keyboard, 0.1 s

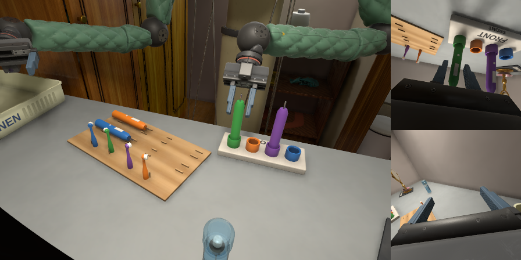R -415 203 485, 37 14 -92, -93 0 -37, 110. L 120 307 527, -20 68 -70, 96 -1 -29, 37. Camera 419, 2 58 82, 100 -3 0

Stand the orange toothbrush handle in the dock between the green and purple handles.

R> r1 w1 L> a7 r2 w9 i3 q2 j1
